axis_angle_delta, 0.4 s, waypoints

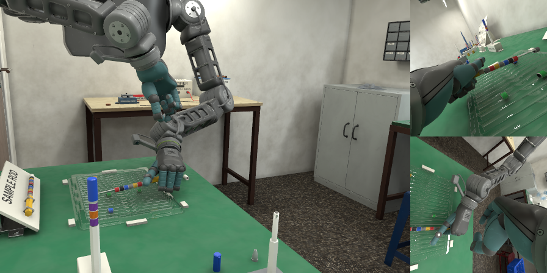R 541 8 175, 37 18 -91, -78 59 -20, 12, tips 17 28 106, 17 66 107, 6 44 74, -10 40 66. L 553 -5 -7, 38 -21 -90, -91 8 -40, 0, tips 64 -96 80, 23 -47 56, 5 -45 53, -12 -43 47. Base. Camera 1255 -224 328, -88 40 -23, 41 91 3

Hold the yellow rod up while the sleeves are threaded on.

right position: 0.0 0.1 0.0; gripper: 1.2; thumb: 0.0 0.0 0.0; index: 0.0 0.0 0.0; middle: 0.0 -0.1 0.0; ring: 0.0 0.0 0.0
left position: 0.3 -1.3 2.5; rotation: -0.97 0.24 -0.04 30.9; thumb: 0.0 0.0 0.0; index: 0.0 -0.3 -0.1; middle: 0.0 -0.3 -0.1; ring: 0.0 -0.3 -0.1
